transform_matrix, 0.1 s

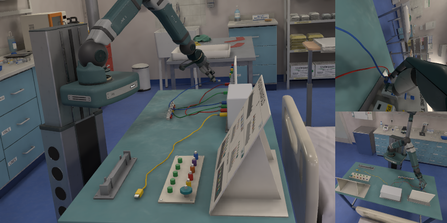R 295 603 106, 54 15 -83, -31 95 -3, 2, tips 15 36 124, 15 61 125, 6 45 62. Base. Camera 1101 -1207 554, -49 82 -29, 87 49 -8
matrix: -0.782 -0.306 0.543 0.295 -0.269 0.952 0.148 0.603 -0.562 -0.030 -0.826 0.106; gripper: 0.002; thumb: 0.015 0.036 0.124; index: 0.015 0.061 0.125; middle: 0.006 0.045 0.062
base: 0.000 0.000 0.000

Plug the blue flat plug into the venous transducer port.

matrix: -0.779 -0.305 0.548 0.306 -0.256 0.952 0.165 0.622 -0.572 -0.011 -0.820 0.077; gripper: 0.000; thumb: 0.018 0.063 0.113; index: 0.021 0.034 0.113
